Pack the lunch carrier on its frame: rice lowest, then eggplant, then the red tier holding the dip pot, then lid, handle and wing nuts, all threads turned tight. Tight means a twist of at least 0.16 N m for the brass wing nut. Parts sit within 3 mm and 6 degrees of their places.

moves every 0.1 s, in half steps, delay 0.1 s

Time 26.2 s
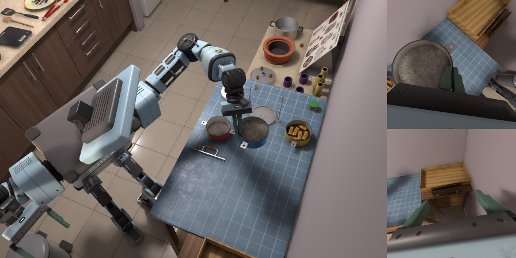C555 R382735312568560458456488411110e274734331 L526767423506581442401500489004e481738518

B484514541
B479519554
B475521562
B474521564
B475520561
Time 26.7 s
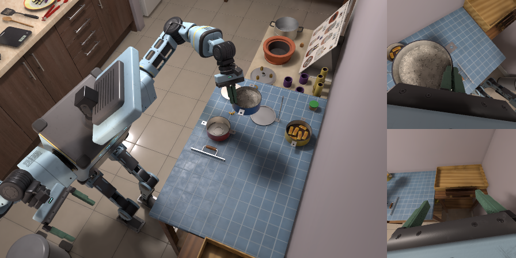C555 R403735331575560472474488404110e291734329 L523767468517581444405500470004e464738548

B479517552
B485513540
B492508523
hold
hold
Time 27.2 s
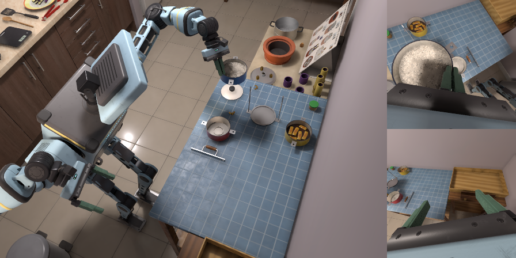C555 R416735350578560483488488401110e309733331 L514767503526581447410500456004e441738577

hold
hold
hold
hold
hold
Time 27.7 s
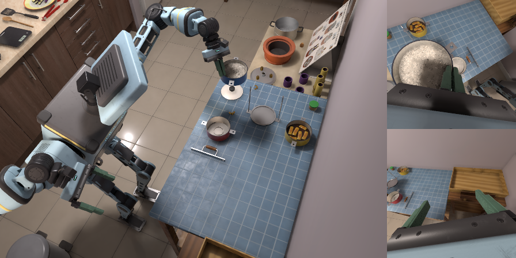C555 R416735349578560483488488401110e308734330 L515767502525581448410500456004e441738576

hold
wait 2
B500501500
B501503500
B502506500
B502509500
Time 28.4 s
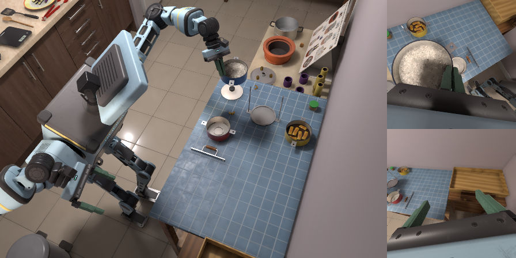C555 R417735349578560483488488401110e309734331 L515767502525581448410500456004e441738577

B502512500
L499498502 B503515500
B504517500
B504519500
B505522500
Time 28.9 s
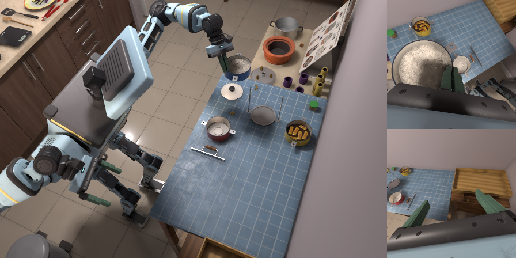C555 R422735356578560483488488401110e313734337 L520767509525581448410500456004e446738583

B506524500
B506526500
B506528500
B506530500
B507532500
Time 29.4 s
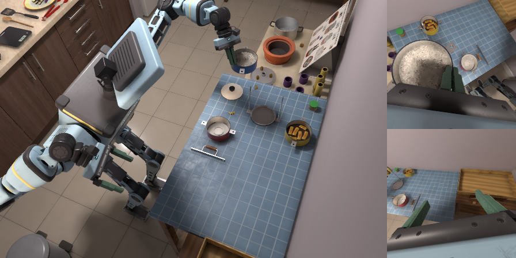C555 R430735366578560483488488401110e322734348 L528767519525581448410500456004e454738594

B508533501
B508534501
B508536500
B508537500
B508538500
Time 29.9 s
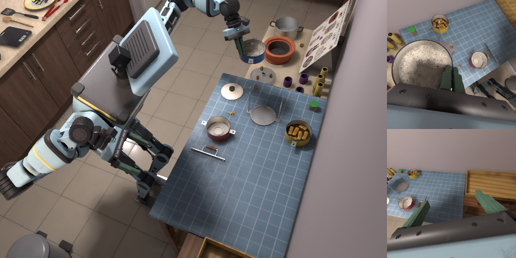C555 R442735383578560483488488401110e334734363 L541767536525581448410500456004e466738609

B508538500
B509538500
B509539500
B509539500
B508538500
